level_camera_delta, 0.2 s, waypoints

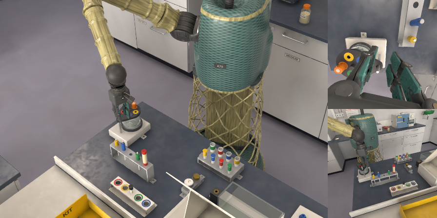R -251 1362 1495, 0 100 1, -83 1 -55, 30. Base. Camera 1556, -3 67 74, 100 5 0

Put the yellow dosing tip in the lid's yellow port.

R470529422499508501500 B500500500
